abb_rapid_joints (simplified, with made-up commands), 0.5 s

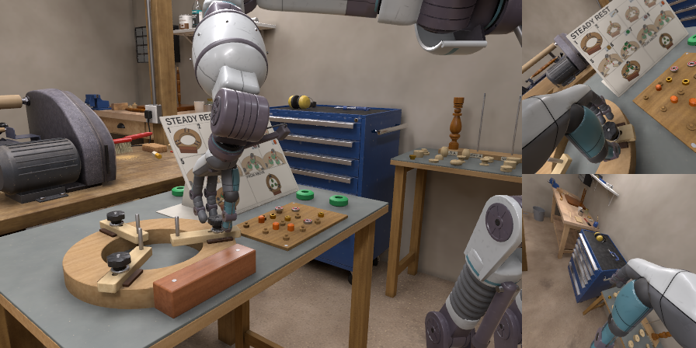R joints 112 22 -60 113 67 -115 78, 599 54 573, 0 0 -100, 100 0 0, 119, tips 21 -14 152, 30 130 154, 6 130 155. L joints -46 109 -78 115 -65 -87 -159, -83 714 81, 0 1 -100, -82 -57 -1, 51, tips 22 -22 153, 34 -93 155, 9 -94 155. Torso joints 518. Base. Camera -887 663 373, 97 -5 -24, -5 -100 0
T_ROB_R: MoveAbsJ [112.5,21.5,-60.2,112.9,66.7,-115.1,78.1], v10, fine, tool0;
T_ROB_R: g_MoveTo 119.0;
T_ROB_R: Set_thumb [21.3,-13.6,151.9];
T_ROB_R: Set_index [30.0,129.6,153.6];
T_ROB_R: Set_middle [5.7,130.3,154.5];
T_ROB_L: MoveAbsJ [-45.8,109.2,-77.6,114.9,-65.0,-86.6,-159.0], v10, fine, tool0;
T_ROB_L: g_MoveTo 50.9;
T_ROB_L: Set_thumb [21.8,-22.1,153.5];
T_ROB_L: Set_index [33.7,-92.9,154.6];
T_ROB_L: Set_middle [8.6,-93.7,154.7];
Set_torso [517.8];
Set_base [0.0,0.0,0.0];

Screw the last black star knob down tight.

T_ROB_R: Set_middle [5.7,130.2,154.5];
T_ROB_L: MoveAbsJ [-37.8,116.2,-75.7,127.6,-31.7,-64.5,-132.0], v150, fine, tool0;
T_ROB_L: g_MoveTo 50.7;
T_ROB_L: Set_thumb [21.7,-22.0,153.5];
T_ROB_L: Set_index [33.6,-93.6,154.5];
T_ROB_L: Set_middle [8.5,-94.3,154.7];
Set_base [0.0,0.1,0.0];
